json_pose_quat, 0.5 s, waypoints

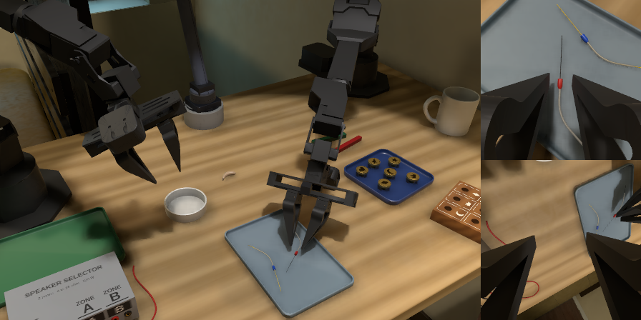R 340 -268 162, 27 28 -92, 32 87 36, 40. L 473 -101 26, 35 -55 -76, -88 -48 -5, 18. Camera 850 -486 570, -67 47 -58, 58 82 0
{"right": {"position": [0.340, -0.268, 0.162], "rotation": [0.110, 0.186, 0.962, 0.167], "gripper": 0.040}, "left": {"position": [0.473, -0.101, 0.026], "rotation": [0.157, 0.802, -0.486, 0.311], "gripper": 0.018}}

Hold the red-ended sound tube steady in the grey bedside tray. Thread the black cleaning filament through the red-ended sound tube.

{"left": {"position": [0.448, -0.067, 0.100], "rotation": [0.159, 0.801, -0.484, 0.315], "gripper": 0.040}}
